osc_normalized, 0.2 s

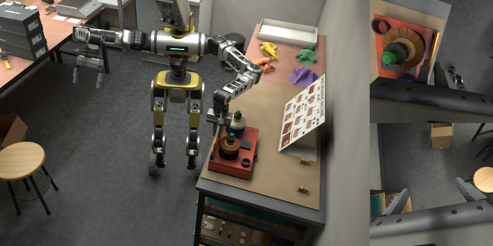R 441 -398 350, 55 -15 -82, -26 -97 0, 110. L 558 223 189, 8 -2 -100, -24 -97 0, 14. Base. Camera 1642 97 1232, -74 -2 -67, -6 100 3

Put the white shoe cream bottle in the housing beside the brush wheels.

[0.000, 0.000, 0.000, 0.000, 0.000, 0.000, -1.00, -0.063, 0.051, 0.171, -0.008, -0.023, 0.021, 0.68, 0.000, 0.000, 0.000]
